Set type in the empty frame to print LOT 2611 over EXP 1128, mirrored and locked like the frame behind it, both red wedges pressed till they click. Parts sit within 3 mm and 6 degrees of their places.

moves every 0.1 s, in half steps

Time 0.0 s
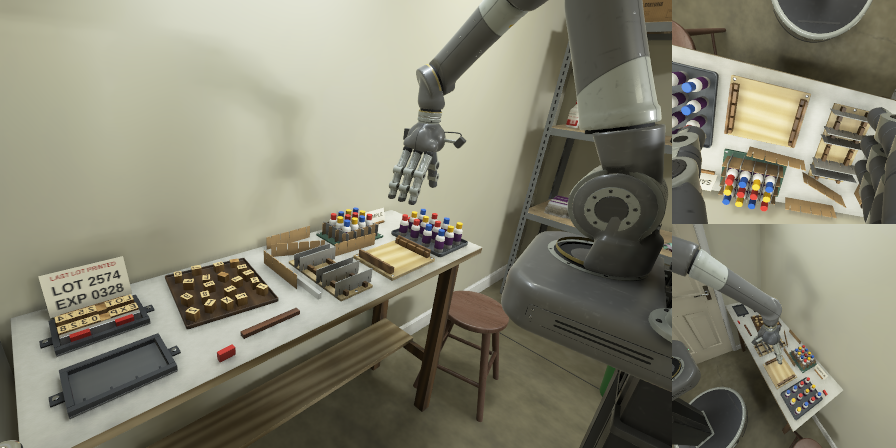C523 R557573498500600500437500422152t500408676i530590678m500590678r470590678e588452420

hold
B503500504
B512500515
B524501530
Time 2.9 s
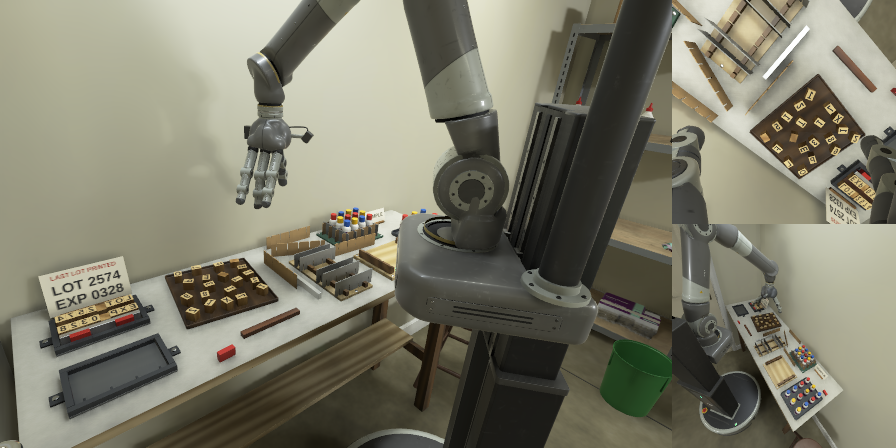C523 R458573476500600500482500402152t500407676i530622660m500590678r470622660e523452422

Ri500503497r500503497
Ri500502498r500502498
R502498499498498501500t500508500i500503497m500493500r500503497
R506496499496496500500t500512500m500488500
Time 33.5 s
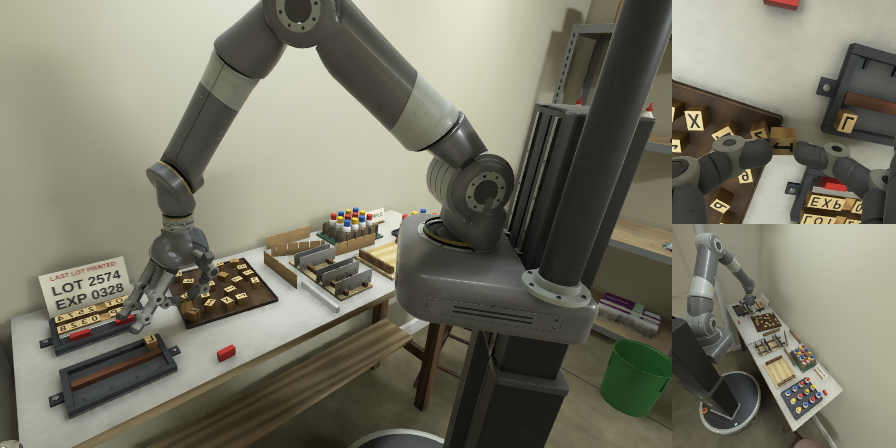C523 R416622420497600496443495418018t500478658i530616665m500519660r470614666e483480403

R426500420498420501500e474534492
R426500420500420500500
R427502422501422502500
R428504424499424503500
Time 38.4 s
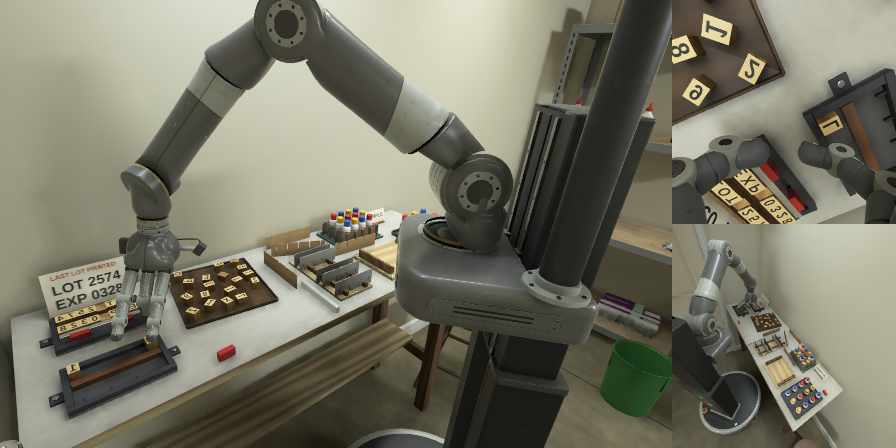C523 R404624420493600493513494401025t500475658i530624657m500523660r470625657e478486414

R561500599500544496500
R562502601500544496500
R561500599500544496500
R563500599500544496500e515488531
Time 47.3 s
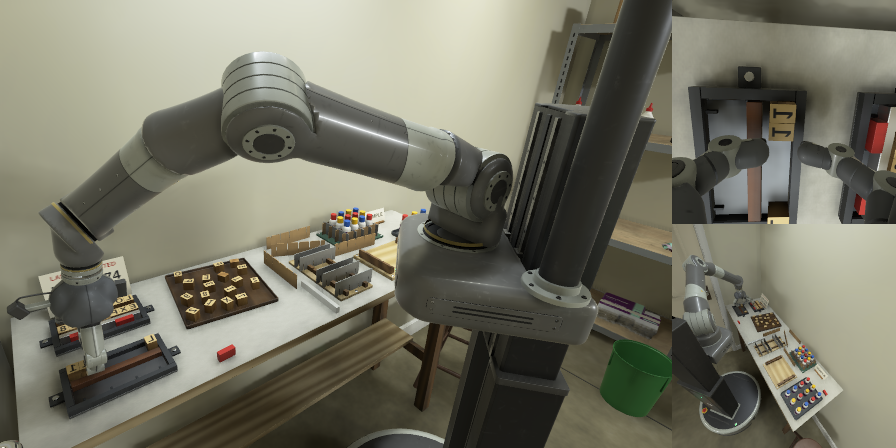C523 R387632390488599498436494576025t500474658i530624657m500522660r470624657e476512366

R544474574501492497500
R553476592503490496500t500501500
R556484602503486496500
R555492605503484496500
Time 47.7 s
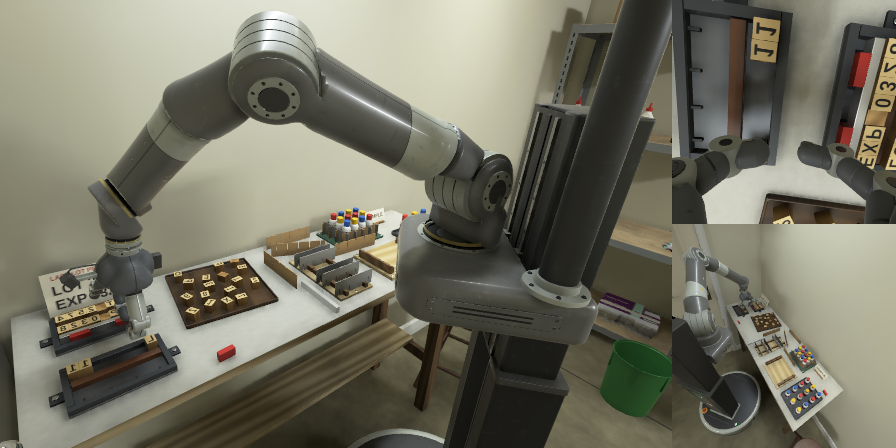C523 R398627408490599499429494571024t500475658i530625657m500522660r470624657e477500374

R552496608505484496500e492474548
R548498610505484493500
R539504605506484495500
R529512597505482496500
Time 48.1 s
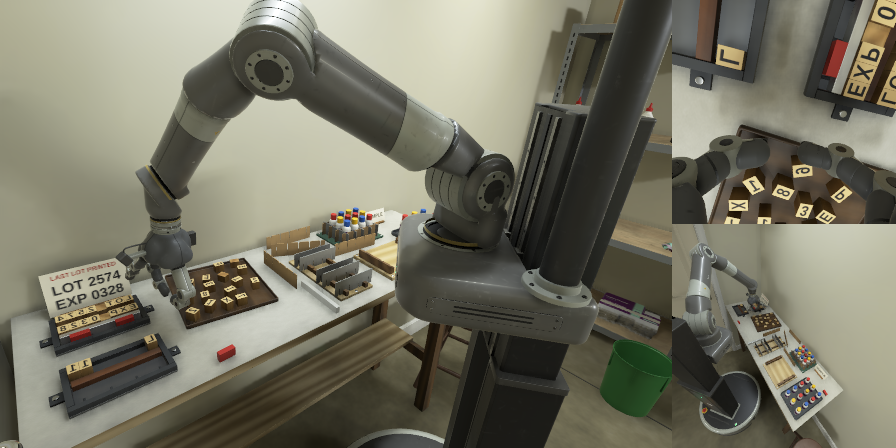C523 R409627432493600501421494561024t500475658i530625657m500522660r470624657e476495386

R517514576505484496500
R503514552505488496500
R499512525504494498500
hold
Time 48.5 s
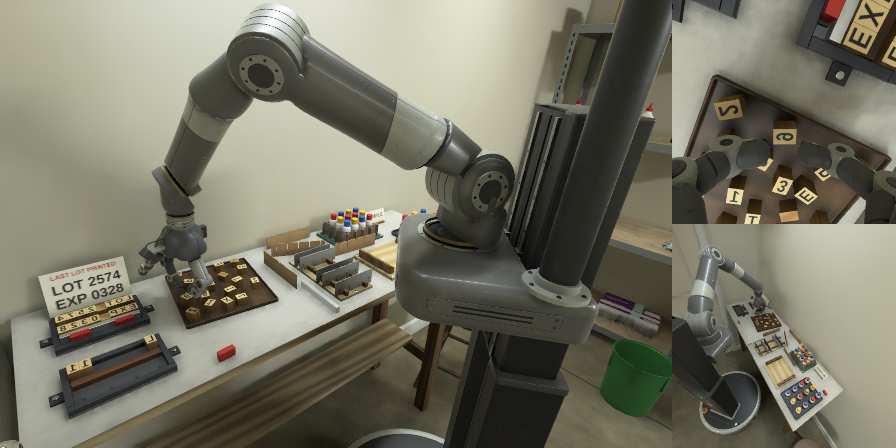C523 R411630444495600503415494553024t500475658i530625657m500522660r470624657e472497394

R501500502500500500500
hold
hold
R497506499500498500500
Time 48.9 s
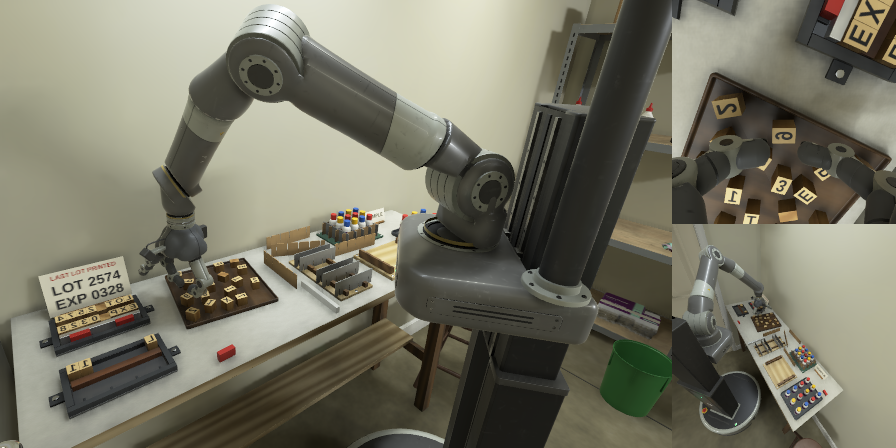C523 R411630444495600503415494553024t500475658i530625657m500522660r470624657e472497394

R498512501
R498518501500498500500
R498520501
R500516500
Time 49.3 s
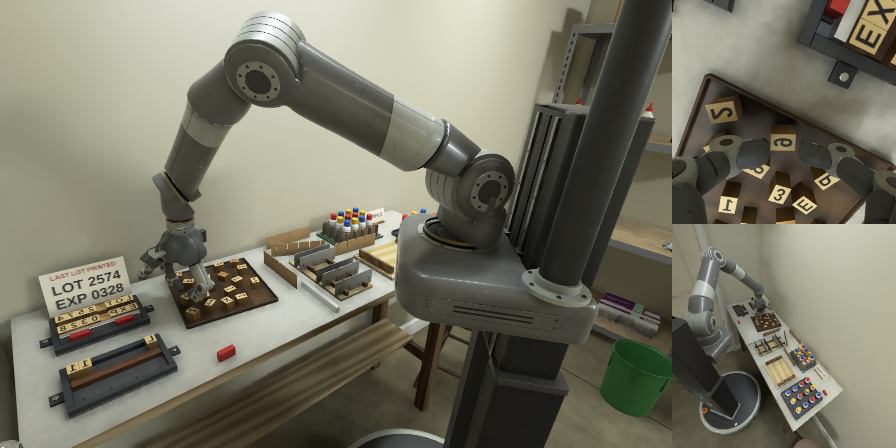C523 R410633444495600503414495551024t500475658i530625657m500522660r470624657e471499395

R500510500
R500504500
hold
hold
Rt500505500m500495500
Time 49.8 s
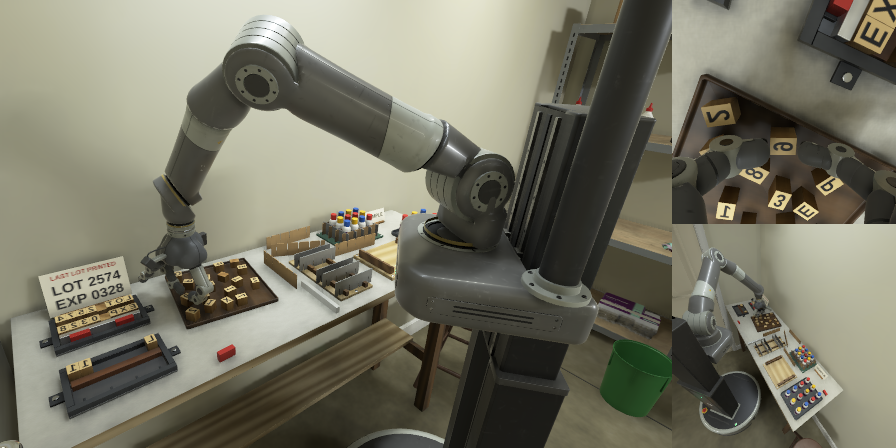C523 R410635445495600503414494551024t500475658i530625657m500522660r470624657e471500395

hold
hold
Rt500500499i500498502m500499499r500498502
Ri500495504m500498498r500496504
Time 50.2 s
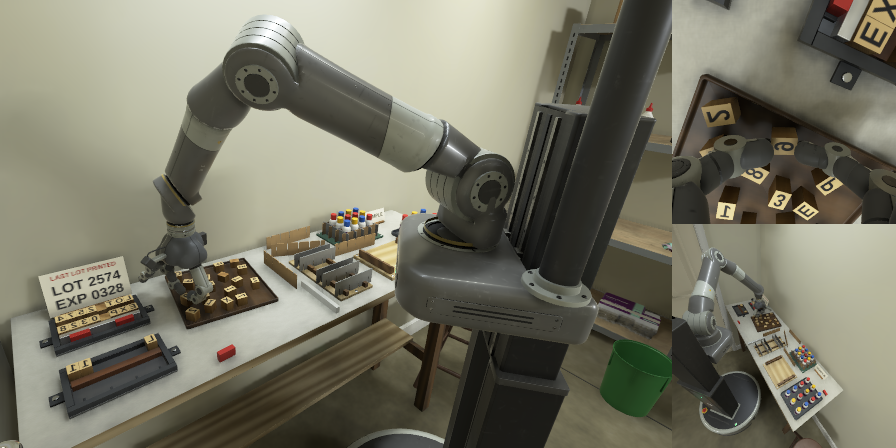C523 R410635444495600503414494551018t500479658i530625657m500520661r470624657e471500395

Ri500495504r500495505
Rt500501500i500496503
Ri500497503m500498500r500499501
R500496500
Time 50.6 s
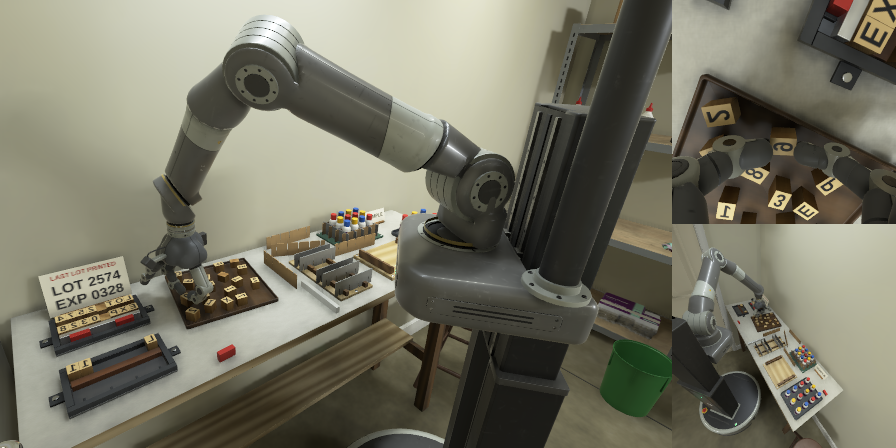C523 R410635444495600503414494551018t500478658i530619662m500519660r470620661e471500395

R500488500
R500476496500494500500i500501499e509488491
R497466490500486500500
R492466479500468500500
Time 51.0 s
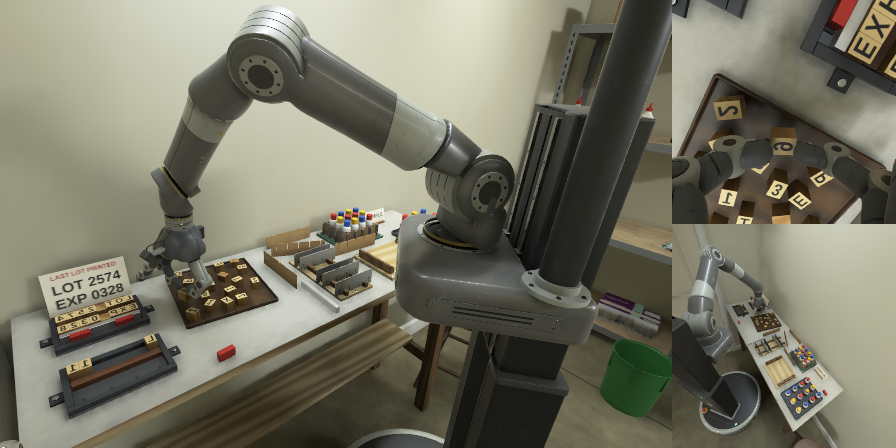C523 R410629443495600502410494544018t500478658i530617663m500519660r470621661e472497394

R485472465500444500500
R481480451500426500500
R479484443502418499500
R479488441500416500500e506488508
